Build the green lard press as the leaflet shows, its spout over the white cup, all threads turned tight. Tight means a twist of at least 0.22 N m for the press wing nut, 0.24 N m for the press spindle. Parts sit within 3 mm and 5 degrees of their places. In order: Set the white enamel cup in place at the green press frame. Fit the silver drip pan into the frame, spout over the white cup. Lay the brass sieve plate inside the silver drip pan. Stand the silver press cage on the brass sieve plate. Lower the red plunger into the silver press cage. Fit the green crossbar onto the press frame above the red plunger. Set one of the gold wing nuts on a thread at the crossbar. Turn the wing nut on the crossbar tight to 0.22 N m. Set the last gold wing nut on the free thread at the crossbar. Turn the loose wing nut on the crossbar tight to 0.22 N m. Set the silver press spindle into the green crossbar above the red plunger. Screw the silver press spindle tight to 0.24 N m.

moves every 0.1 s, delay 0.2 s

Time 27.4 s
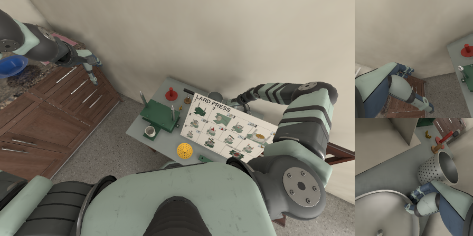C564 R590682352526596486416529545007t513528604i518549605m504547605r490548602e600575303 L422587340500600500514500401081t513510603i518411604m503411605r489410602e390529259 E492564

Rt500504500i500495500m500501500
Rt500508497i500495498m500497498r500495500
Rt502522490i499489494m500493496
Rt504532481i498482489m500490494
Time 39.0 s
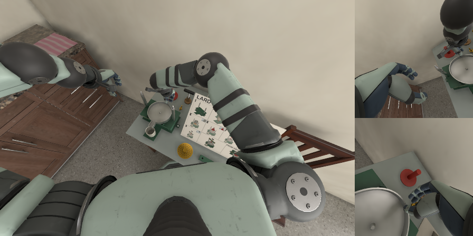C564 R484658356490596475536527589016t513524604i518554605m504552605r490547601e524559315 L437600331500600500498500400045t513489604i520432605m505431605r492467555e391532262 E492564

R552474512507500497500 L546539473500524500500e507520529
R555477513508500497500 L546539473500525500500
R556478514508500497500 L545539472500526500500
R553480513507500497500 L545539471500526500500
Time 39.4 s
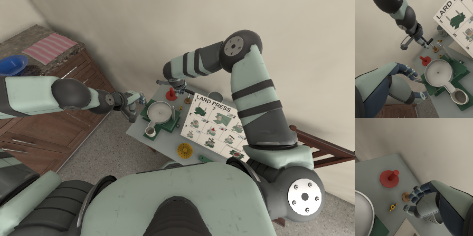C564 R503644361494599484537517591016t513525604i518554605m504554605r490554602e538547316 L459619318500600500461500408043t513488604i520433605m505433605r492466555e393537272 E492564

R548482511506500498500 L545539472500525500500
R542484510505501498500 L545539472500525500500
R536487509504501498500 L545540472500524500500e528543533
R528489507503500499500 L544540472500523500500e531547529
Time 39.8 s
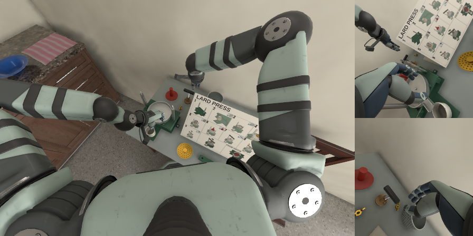C564 R525635367498600495537505593016t513525604i518554605m504554605r490554602e554539314 L478636306500600500429500429044t513489604i520433605m505432605r492466555e402548288 E492564

R520492504 L542540473500522500500e532547522
R512495502 L539540475500519500500
R505497500 L534539478500515500500
R501498499501500499500 L527536482500512499500
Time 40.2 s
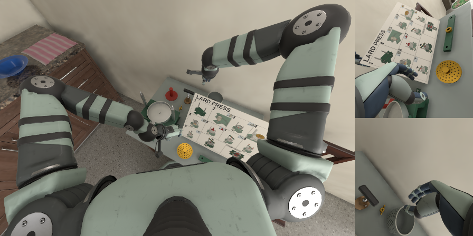C564 R538630371499600500538501593016t513525604i518554605m504554605r490554602e563536311 L497653294499600500409499458044t513489604i520433605m505432605r492466555e415568300 E492564

L519533486500509499500
L510526492500506500500
L504519496500503500500
L501511498
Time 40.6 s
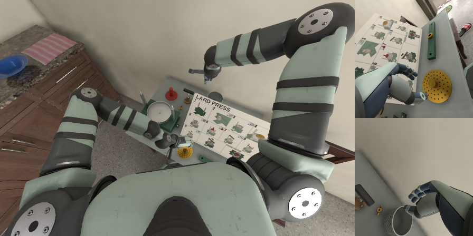C564 R539630371500600500537500593016t513525604i518554605m504554605r490554602e564536310 L509669286500600500403500476044t513489604i520433605m505432605r492466555e428583304 E492564

L500505499
L499502499
hold
hold
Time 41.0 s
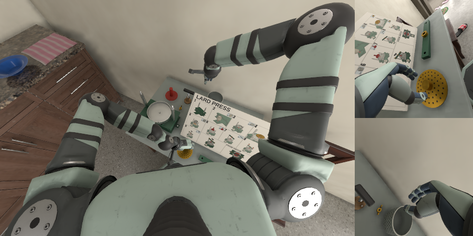C564 R539630371500600500537500593016t513525604i518554605m504554605r490554602e564536310 L510675285500600500402500478044t513489604i520433605m505432605r492466555e430588303 E492564

hold
hold
R499499499
R498499499
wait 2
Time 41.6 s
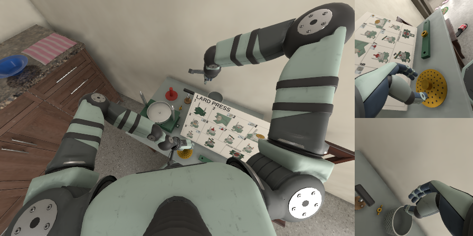C564 R539630372500600500537500593016t513525604i518554605m504554605r490554602e564536311 L510675285500600500402500478044t513489604i520433605m505432605r492466555e429588303 E492564

R499499499
hold
L500500498t500498500i500502500m500502500
L501505496t500494500i500505500m500505500e499507498
L501510494501501500500e499513496
L501510495t500495500i500505500m500505500e500511497
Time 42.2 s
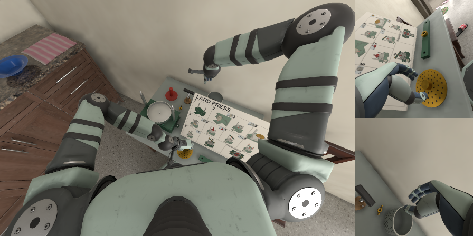C564 R539630372500600500537500593016t513525604i518554605m504554605r490554602e564536311 L510675285500600500402500478044t513489604i520433605m505433605r492466555e430588303 E492564

L500509497t500496500i500506500m500505500e500508498
L500508499t500496500i500506500m500505500e500505499
L499506500t500496500i500506500m500505500
L500504499t500496500i500506500m500505500
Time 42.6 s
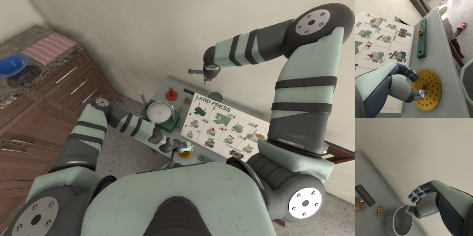C564 R539630372500600500537500593016t513525604i518554605m504554605r490554602e564536311 L511680284500600500402500479030t513482605i520440606m505440605r492466555e430593302 E492564

Lt500496500i500506500m500505500
Lt500498500i500506500m500505500
Lt500501500m500505500
Lt500499500i500502500m500501500
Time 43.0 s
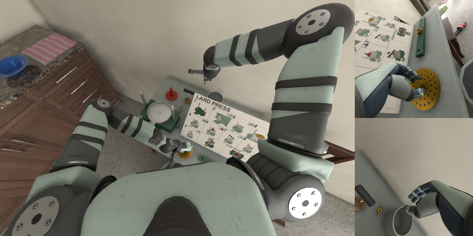C564 R539630372500600500537500593016t513525604i518554605m504554605r490554602e564536311 L511682284500600501402500479021t513479605i520446606m505445605r492466555e430594302 E492564

Lt501491498i499504498m500502498
L499500499t501483496i499507498m500504498r500500497
Lt502480494i499509497m500507497
L499500499
Li498511497m500508497r500500498
L499500499i498511496r500500498
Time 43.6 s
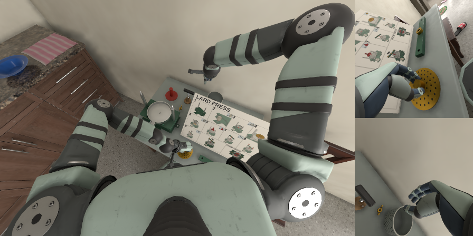C564 R539630372500600500537500593016t513525604i518554605m504554605r490554602e564536311 L511682284500600501402500479017t513477604i521448606m505447605r492466553e430594302 E492564

Lt501488497i498508497m499506498r500500498
Lr500500498
Lr500500498
L499496499t502487497r500499498
L499488499
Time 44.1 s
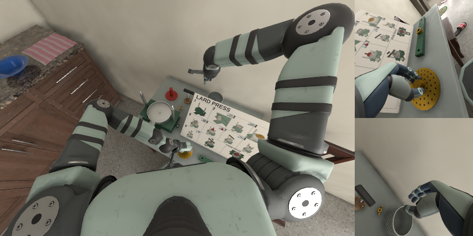C564 R539630372500600500537500593016t513525604i518554605m504554605r490554602e564536311 L510682284500600501402500479017t512477604i520448606m505447605r492466550e430594302 E492564

L497476500500498499500t502486496r500499498
L492466501500497499500t502484495i498509497m500506497
L482462502500495500500t502482495i498510497m500507497r500499499
L469464504500494500500m500508497e466469494
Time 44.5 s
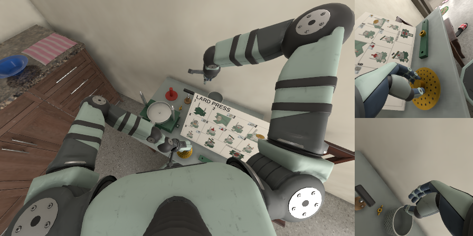C564 R539630372500600500537500593016t513525604i518554605m504554605r490554602e564536311 L510677284500600500402500478017t513478605i520448606m505448605r492465548e429591302 E492564

L457469507500492500500i498511496e451472485
L448477509500491500500
L445483512500490500500
L447486516500490500500
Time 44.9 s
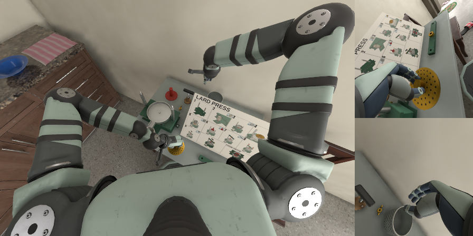C564 R539630372500600500537500593016t513525604i518554605m504554605r490554602e563536311 L494661287500600500405500468017t513477605i520448606m505448605r492464547e415578300 E492564

L453487524500490500500
L463487532500490500500
L475487541500490500500e488486485
L487487549499490501500
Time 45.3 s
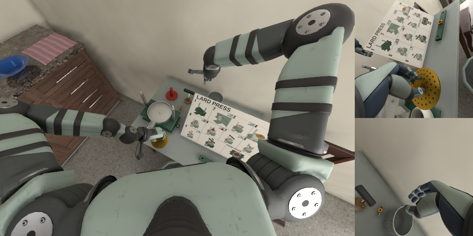C564 R539630372500600500537500593016t513525604i518554605m504554605r490554602e564536311 L473656296501600500411501454017t513478605i520449606m505448605r492464547e393569285 E492564

L497487554500490500500
L505489555500491500500t501482494m500507497
L509492552500492500500
L509497546501493500500
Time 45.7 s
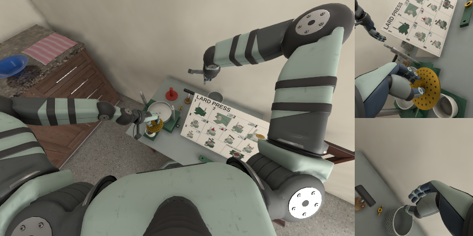C564 R539630372500600500537500593016t513525604i518554605m504554605r490554602e564536311 L468651318501600500419500441017t513478605i520449606m505448605r492464547e392562283 E492564

L506505535501495500500e518509516
L504512525501496500500
L502515514
L501512505500499500500
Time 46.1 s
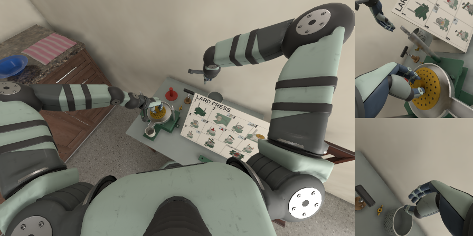C564 R539630371500600500537500593016t513525604i518554605m504554605r490554602e564536310 L471652336500600500425500434017t513477605i520449606m505448605r492464547e401562291 E492564

L500508500
L500504499
hold
hold
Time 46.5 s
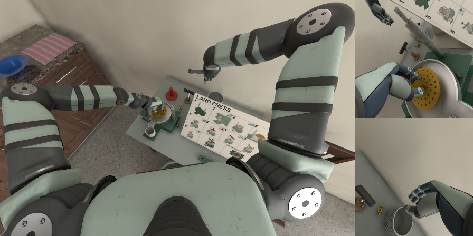C564 R539630371500600500537500593016t513525604i518554605m504554605r490554602e564536310 L472657339500600500426500433017t513477605i520449606m505448605r492464547e404566294 E492564

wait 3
L501498498
hold
L501498499
hold
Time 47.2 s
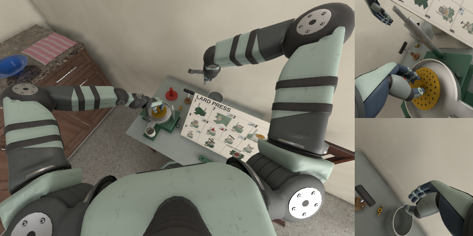C564 R539630371500600500537500593016t513525604i518554605m504554605r490554602e564536310 L472658339500600500426500433017t513477605i520449606m505448605r492464547e404566294 E492564

L500498499
hold
L501500499501500502500
L502502499502500504500
L502503498503500504500
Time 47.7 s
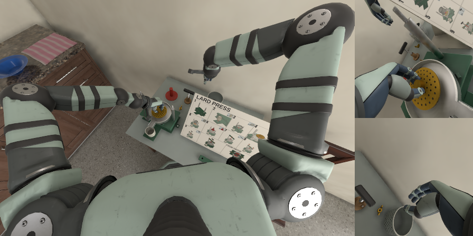C564 R539630371500600500537500593016t513525604i518554605m504554605r490554602e564536310 L472657339500600500426500433017t513477605i520449606m505448605r492464547e404566294 E492564

L501503498502500503500
L501504498501500502500
L500503499
L500503499
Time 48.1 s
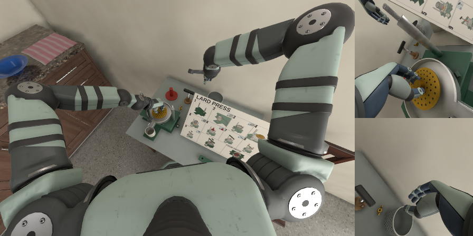C564 R539630371500600500537500593016t513525604i518554605m504554605r490554602e564536310 L472659339496600503426498433017t513477605i520449606m505448605r492464547e406566295 E492564

L500503499
L500504499
L500503499
L500502499
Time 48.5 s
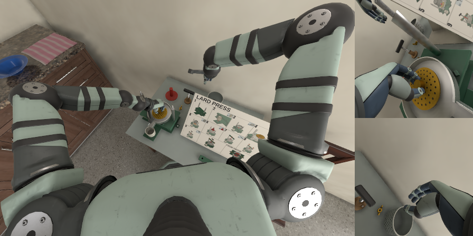C564 R539630371500600500537500593016t513525604i518554605m504554605r490554602e564536310 L472661339494600503426498433017t513477605i520449606m505448605r492464547e407567296 E492564

L500501499
hold
hold
hold
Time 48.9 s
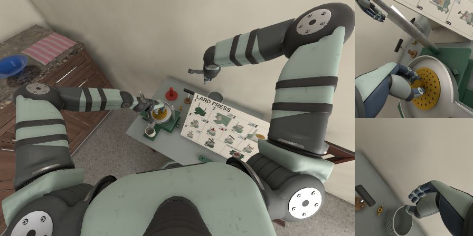C564 R539630371500600500537500593016t513525604i518554605m504554605r490554602e564536310 L472663339494600503426498433017t513478605i520449606m505448605r492464547e407568296 E492564

L500498499500500499500
L500497499499500498500
L500497499498500497500
L499497499498500496500
L499499499498500497500
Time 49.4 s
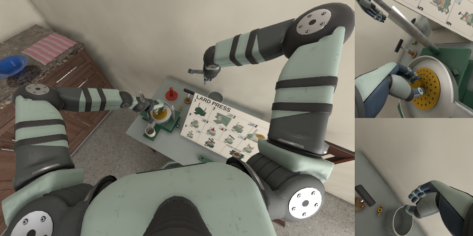C564 R539630371500600500537500593016t513525604i518554605m504554605r490554602e564536310 L472663339496600502426498433017t513478605i520449606m505448605r492464547e407569296 E492564

L500501499
hold
hold
hold
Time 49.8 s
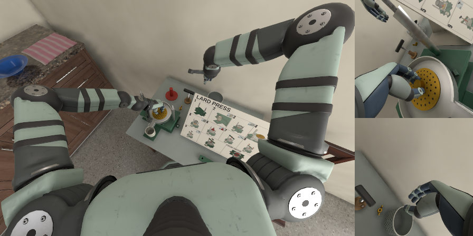C564 R539630371500600500537500593016t513525604i518554605m504554605r490554602e564536310 L472663339500600500426500433017t513478605i520449606m505448605r492464547e406569295 E492564

Rt500494501i500509501m499504500r500501500
Rt500476501i500528499m499517501r499511501
Rt499458494i500541493m499535497r499526500
Rt499454487i500543486m500546489r500541494
Rt500464483m500539486r501544486
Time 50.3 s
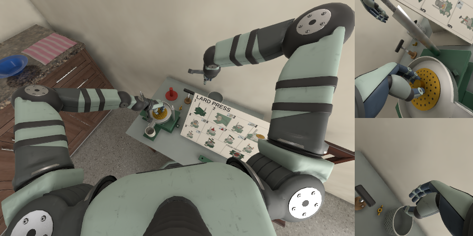C564 R539630371500600500537500593030t512518606i518563606m503559606r489556602e564536311 L472663339500600500426500433017t513477605i520449606m505448605r492464547e406569295 E492564

Rt500481488i500518489r501531487
Rt501493493m500512492
Rt501498497r500507495
R502500498500499500500t501500499i500501500m501502499r500503498 L500500499t500486497i499508498m500506498
